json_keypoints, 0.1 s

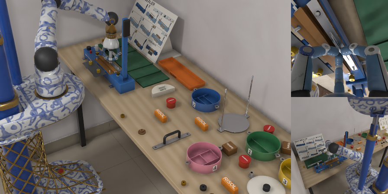R 469 183 65, -8 -2 -100, 52 -86 -2, 4, tips 0 -11 132, 10 6 133, -8 3 133. Base. Camera -397 -1643 1245, 42 70 -58, 86 -51 0
{"arm": {"points": [478.1, 185.3, 184.3, 462.3, 193.3, 64.9, 474.9, 172.5, 64.4], "thumb": [0.0, -10.5, 132.2], "index": [10.0, 5.5, 133.2], "middle": [-7.9, 3.1, 132.6]}, "base": [0.0, 0.0, 0.000]}

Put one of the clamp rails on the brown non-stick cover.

{"arm": {"points": [478.7, 186.5, 219.0, 459.8, 198.9, 99.8, 478.6, 168.9, 99.0], "thumb": [0.0, -17.5, 132.2], "index": [16.0, 9.5, 133.2], "middle": [-14.9, 8.1, 132.6]}, "base": [0.0, 0.2, 0.000]}
